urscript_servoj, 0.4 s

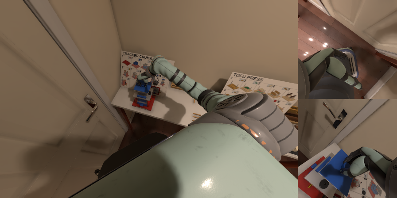R joints 22 39 -18 108 79 -90 14, 448 -204 1063, 2 -3 -100, 69 72 -1, 14, tips 13 26 104, 18 51 105, 3 53 105. L joints -7 9 -23 31 93 -17 67, 161 205 618, 53 -68 -51, 27 -43 86, 81, tips 13 10 103, 18 -89 104, 3 -90 105. Torso joints 444. Base. Head -29 57. Camera 53 -34 1563, 47 -26 -84, -48 -88 0
servoj([0.3765, 0.6732, -0.3134, 1.8892, 1.3803, -1.5640, 0.2379]) # right
rq_move(211) # right
set_thumb([0.013, 0.026, 0.104]) # right
set_index([0.018, 0.051, 0.105]) # right
set_middle([0.003, 0.053, 0.105]) # right
servoj([-0.1180, 0.1592, -0.3998, 0.5445, 1.6250, -0.2982, 1.1743]) # left
rq_move(0) # left
set_thumb([0.013, 0.010, 0.103]) # left
set_index([0.018, -0.089, 0.104]) # left
set_middle([0.003, -0.090, 0.105]) # left
set_torso([0.444])
set_base([0.000, 0.000, 0.0000])
set_head([-0.4986, 0.9989])

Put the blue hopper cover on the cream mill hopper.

servoj([0.3910, 0.6820, -0.3091, 1.8537, 1.4486, -1.5728, 0.2309]) # right
rq_move(255) # right
set_thumb([0.013, 0.037, 0.101]) # right
set_index([0.018, 0.046, 0.103]) # right
set_middle([0.004, 0.046, 0.101]) # right
servoj([-0.1181, 0.1591, -0.3993, 0.5443, 1.6256, -0.2984, 1.1732]) # left
